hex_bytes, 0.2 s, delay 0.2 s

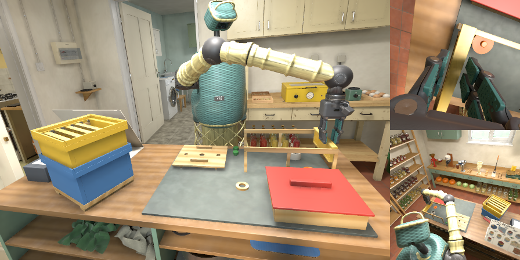R 505 350 786, 0 100 0, -98 0 20, 30. Base. Camera 497, -2 34 94, 100 7 0

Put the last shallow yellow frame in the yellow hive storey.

80480280D800800800EA4800800800
